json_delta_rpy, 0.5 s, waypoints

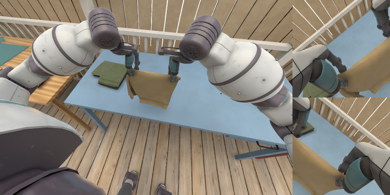R 548 55 1121, -10 -2 -99, 95 29 -10, 3, tips 22 42 153, 30 66 155, 7 66 154. L 514 259 1118, -10 0 -99, -99 -3 10, 0, tips 28 -46 153, 38 -68 155, 4 -59 153. Base. Head 22 55. Camera 133 26 1507, 53 22 -82, 37 -93 0

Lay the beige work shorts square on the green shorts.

{"right": {"position": {"x": -0.1, "y": 0.9, "z": -0.5}, "grip": 0.00, "thumb": {"thumb_x": 3.6, "thumb_y": 36.3, "thumb_z": -16.1}, "index": {"index_x": -1.6, "index_y": -24.4, "index_z": -11.4}, "middle": {"middle_x": -0.4, "middle_y": -12.7, "middle_z": -6.6}}, "left": {"position": {"x": -0.8, "y": 0.9, "z": -0.1}, "rotation": {"roll": -0.2, "pitch": 0.1, "yaw": -0.2}, "thumb": {"thumb_x": -1.9, "thumb_y": -34.4, "thumb_z": -15.8}, "index": {"index_x": -9.5, "index_y": 23.5, "index_z": -10.9}, "middle": {"middle_x": 2.8, "middle_y": 10.1, "middle_z": -6.0}}, "base": {"forward": -3.8, "left": 71.5, "turn_left": -0.5}, "head": {"pan": -0.1, "tilt": 0.0}}
